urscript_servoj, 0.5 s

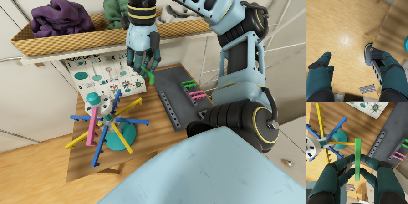R joints 118 58 -80 118 -59 109 -27, 352 -197 358, 2 3 -100, 9 -100 -3, 6, tips 18 -10 130, 19 12 131, -19 11 130, -19 -11 130. L joints 23 101 -11 123 -75 95 -60, 353 378 236, 0 0 -100, 0 -100 0, 112, tips 19 66 131, 19 -66 131, -19 -66 131, -19 66 131. Torso joints 632. Base. Head -38 54. Camera 110 -45 573, 46 -36 -81, -62 -79 0
servoj([2.0618, 1.0063, -1.3952, 2.0606, -1.0366, 1.9037, -0.4756]) # right
rq_move(242) # right
set_thumb([0.018, -0.010, 0.130]) # right
set_index([0.019, 0.012, 0.131]) # right
set_middle([-0.019, 0.011, 0.130]) # right
set_ring([-0.019, -0.011, 0.130]) # right
servoj([0.4060, 1.7684, -0.1969, 2.1445, -1.3003, 1.6508, -1.0446]) # left
rq_move(0) # left
set_thumb([0.019, 0.066, 0.131]) # left
set_index([0.019, -0.066, 0.131]) # left
set_middle([-0.019, -0.066, 0.131]) # left
set_ring([-0.019, 0.066, 0.131]) # left
set_torso([0.632])
set_base([0.000, 0.000, 0.0000])
set_head([-0.6625, 0.9428])

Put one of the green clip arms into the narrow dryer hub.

servoj([2.1578, 0.6513, -1.4147, 1.8524, -0.9654, 1.8608, -0.7529]) # right
rq_move(255) # right
set_thumb([0.018, 0.007, 0.122]) # right
set_index([0.019, -0.013, 0.117]) # right
set_middle([-0.019, -0.014, 0.116]) # right
set_ring([-0.019, 0.012, 0.117]) # right
servoj([0.4068, 1.7684, -0.1967, 2.1436, -1.2989, 1.6510, -1.0452]) # left
set_base([0.000, 0.000, -0.0001])
